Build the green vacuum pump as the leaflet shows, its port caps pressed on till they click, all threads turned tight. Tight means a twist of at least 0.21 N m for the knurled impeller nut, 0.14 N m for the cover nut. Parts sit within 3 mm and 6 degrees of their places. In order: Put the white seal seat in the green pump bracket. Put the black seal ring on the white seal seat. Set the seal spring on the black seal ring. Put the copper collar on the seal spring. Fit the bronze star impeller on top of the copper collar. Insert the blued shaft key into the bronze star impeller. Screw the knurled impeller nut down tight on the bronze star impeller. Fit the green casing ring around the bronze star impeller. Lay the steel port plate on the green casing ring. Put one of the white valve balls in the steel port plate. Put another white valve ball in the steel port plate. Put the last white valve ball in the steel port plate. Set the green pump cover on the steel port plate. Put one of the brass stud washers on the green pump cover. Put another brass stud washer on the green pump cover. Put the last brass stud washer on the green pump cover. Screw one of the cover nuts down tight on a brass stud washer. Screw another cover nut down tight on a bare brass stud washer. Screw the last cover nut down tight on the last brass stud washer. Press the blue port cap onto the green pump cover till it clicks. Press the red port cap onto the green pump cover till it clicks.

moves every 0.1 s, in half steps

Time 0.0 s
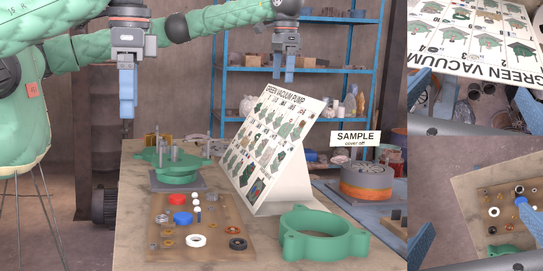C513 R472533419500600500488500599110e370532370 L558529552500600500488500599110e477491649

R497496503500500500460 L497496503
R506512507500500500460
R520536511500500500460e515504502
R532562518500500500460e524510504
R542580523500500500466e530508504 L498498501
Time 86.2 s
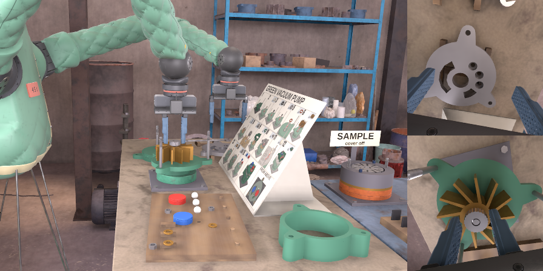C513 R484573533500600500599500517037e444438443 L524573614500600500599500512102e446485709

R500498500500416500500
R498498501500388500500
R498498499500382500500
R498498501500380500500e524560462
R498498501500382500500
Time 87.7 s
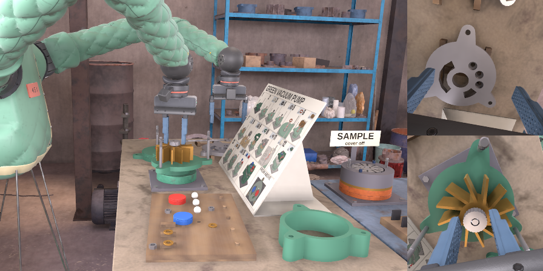C513 R484574533500600500400500496037e451468421 L525573614500600500599500512102e446485709

R496496501499380498500
R496498501499380498500
R498496501500380500500e513530494
R498498501500380500500
R498498501500378500500e513532494
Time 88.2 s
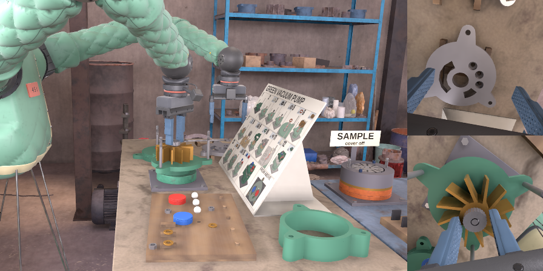C513 R484573533500600500455500411037e453475418 L525573614500600500599500512102e446485709

R496498501500382500500
R498498501500382500500e512528497
R498496501500382500500
R498498501500384500500e512526497
R498496501500388500487
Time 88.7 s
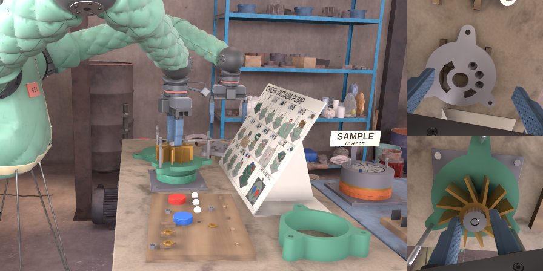C513 R484573533500600500555500417037e453480416 L525573614500600500599500512102e446485709

R498498501500418500500
R499498502500460500500
hold
hold
R498498501500534500494e507508504
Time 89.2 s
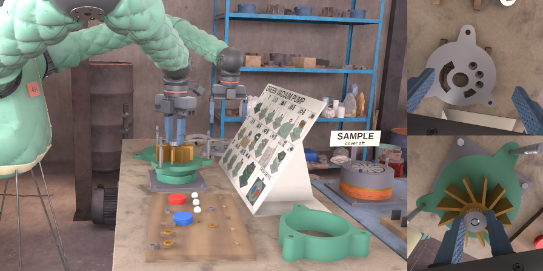C513 R484573533500600500582500442028e454481416 L525573614500600500599500512102e446485709

R496498501500576500500
R496498501500606500500e505492509
R499498502500618500500
R499498502500618500500e506486513
R499498502499618498500
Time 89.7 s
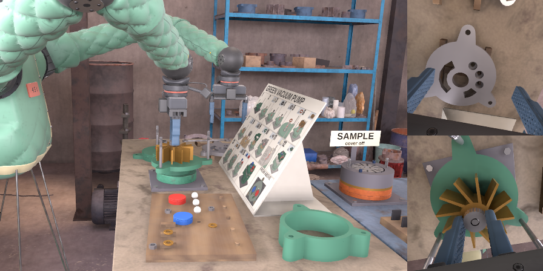C513 R484573533499600500510500400027e453478417 L525573614500600500599500512102e446485709

R499498502499620498500e506486513
R498498501500618500500
R498498501500618500500e504484513
R498498501500620500500
R498498501500620500500e506480519
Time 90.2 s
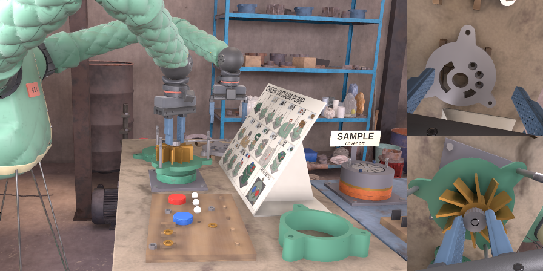C513 R484574533500600500418500443027e452472419 L525573614500600500599500512102e446485709

R498498501500620500500e506482519
R498498501500618500500
R498498501500620500500e504478522
R498498501498618501500
R498498501498622501500e507476523
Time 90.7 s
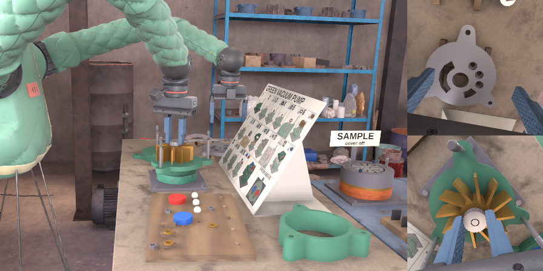C513 R484574533500600500410500544027e451465423 L525573614500600500599500512102e446485709

R498498501500618500500
R498498501500618500500
R498498501500618500500e502470529
R498498501500620500500
R498498501500622500500e503470530
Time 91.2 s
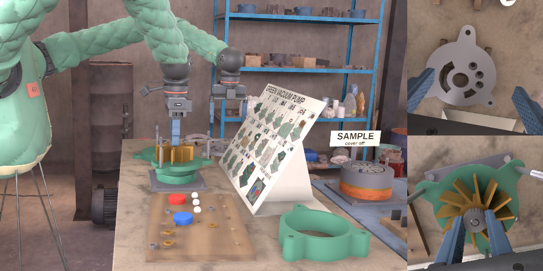C513 R484574533500600500493500600027e449456428 L525573614500600500599500512102e446485709

R498498501500620500500
R498498501500618500500
R498498501500620500500e500462542
R496498501500618500500
R496498501500620500500
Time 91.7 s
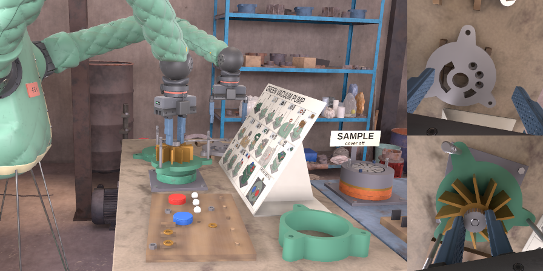C513 R484574533500600500584500554027e446445437 L525573614500600500599500512102e446485708

R496498501500590500500
R498496501498546501500
hold
R498496501500500500500
R498496501500498500510
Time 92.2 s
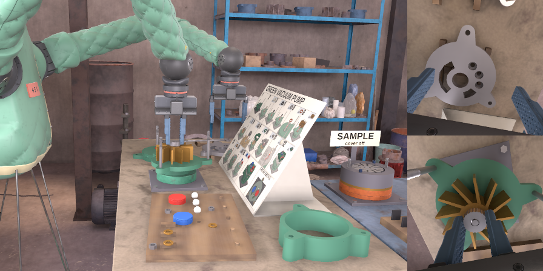C513 R484574533500600500599500516027e444439442 L525573614500600500599500512102e446485709

hold
hold
hold
hold
R498498501500470500500e518528484
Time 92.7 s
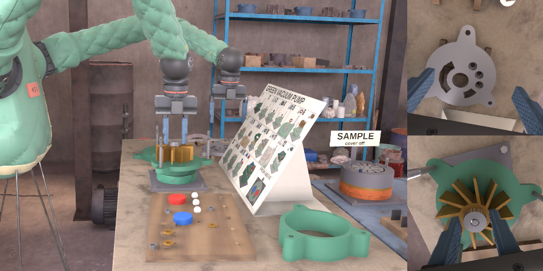C513 R484574533500600500598500518037e444439442 L525573614500600500599500512102e446485709

R498498501500426500500
R498500499500394500500
R498500499500382500500
R498498501500380500500
R498498501500380500500e522556469
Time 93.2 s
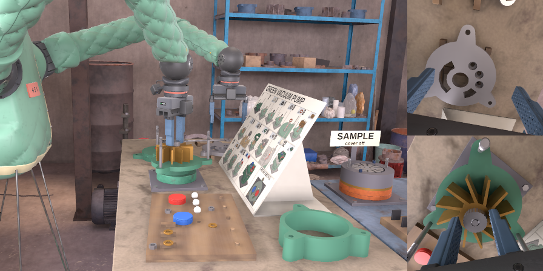C513 R484574533500600500543500590037e447450433 L525573614500600500599500512102e446485709

R499496502500382500500
R498498501500380500500
R498498501500380500500e519546480
R498498501500380500500
R496498501500380500500e518544484
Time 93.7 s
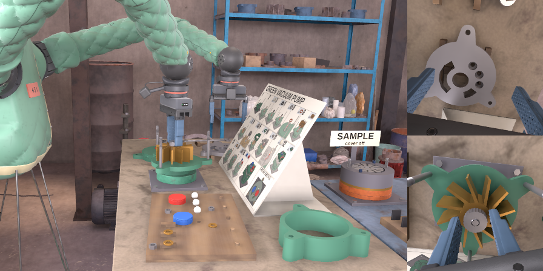C513 R484574533500600500441500581037e450461425 L525573614500600500599500512102e446485709

R497496503500380500500
R496498501500382500500e518538489
R499496502500380500500
R498498501500378500500e516538491
R498498501500380500500
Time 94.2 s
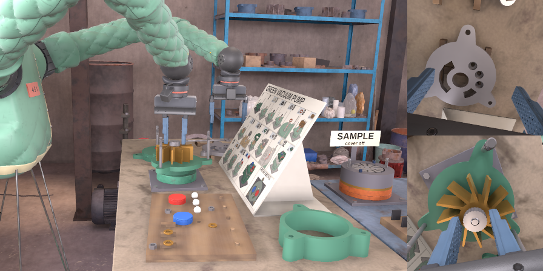C513 R484574533500600500401500490037e452468421 L525573614500600500599500512102e446485709

R498498501500380500500e514536492
R498496501499380498500
R496498501500382500500e513530496
R496498501500382500500
R498498501500380500500e511528495
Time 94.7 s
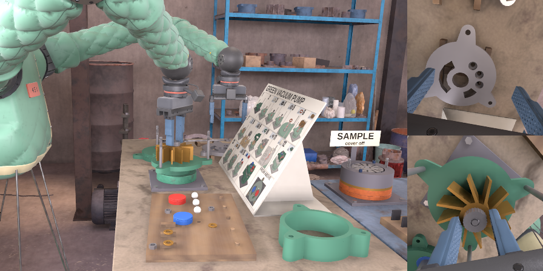C513 R484574533500600500460500408037e453475418 L525573614500600500599500512102e446485709

R498498501500380500500
R496498501500380500500e512526497
R499496502500380500500
R498498501500382500500e512528497
R498496501500386500500
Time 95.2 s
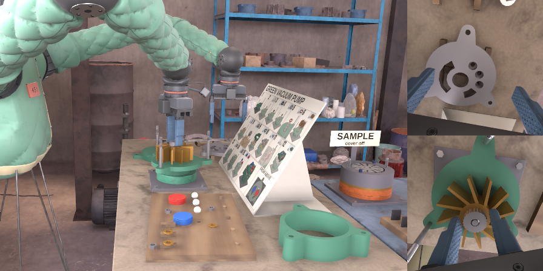C513 R484574533500600500560500420037e454480416 L525573614500600500599500512102e446485709

R496498501502410499487
R498496501502452499500
hold
hold
R499496502500526500500e510506507
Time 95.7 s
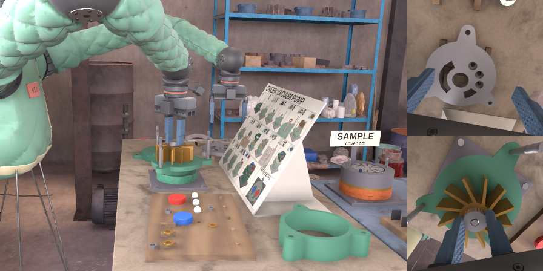C513 R484574532500600500581500442027e453482415 L525573614500600500599500512102e446485709

R499496502500568500495
R499496502500602500500e508490512
R499496502500616500500
R499496502500620500500e506488513
R499496502500620500500
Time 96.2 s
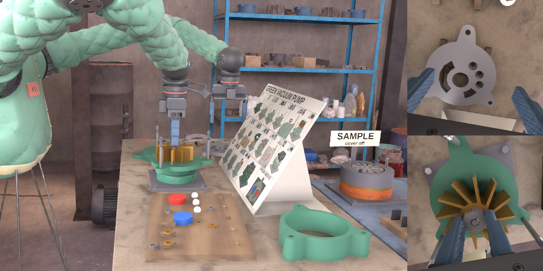C513 R483574533500600500503500400027e453478417 L525573614500600500599500512102e446485709

R499496502500622500500e506486515
R499496502500620500500
R498496501500622500500e505484517
R498496501500618500500
R498496501500620500500e505482517
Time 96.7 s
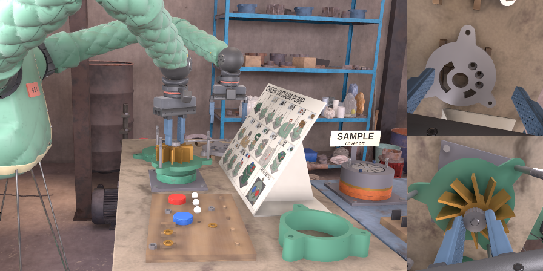C513 R484574533500600500414500448027e452473419 L525573614500600500599500512102e446485709

R498496501500618500500
R498496501500620500500e506480519
R498496501501618502500
R498496501501618502500e504480520
R498496501500620500500
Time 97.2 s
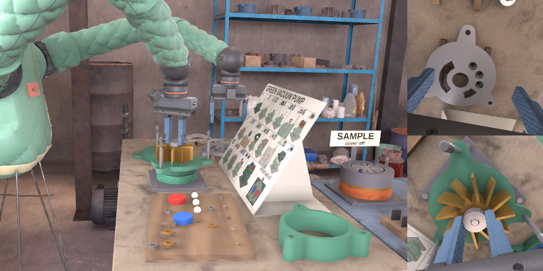C513 R484574533500600500413500549027e451466423 L525573614500600500599500512102e446485709

R498496501500620500500e504478522
R498496501500620500500
R498496501500620500500
R496496501500618500500e501472527
R496498501500474500500
